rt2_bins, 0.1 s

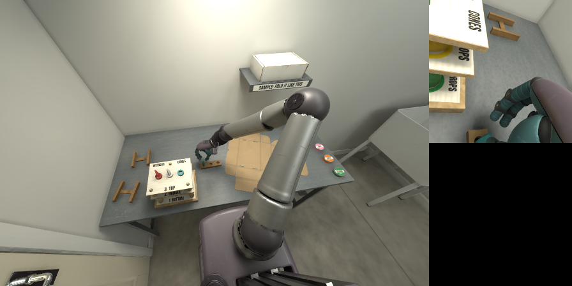R 472 125 96, -14 7 -99, 48 88 0, 20, tips 15 30 124, 24 64 125, 6 64 125, -10 40 66, -22 39 60. Base. Camera 18 140 786, 62 -11 -78, -17 -98 0

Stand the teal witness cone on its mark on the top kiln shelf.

0 128 128 121 128 128 128 203 128 128 128 128 128 128 128 128 128 128 128 128 128 128 128 128 128 128
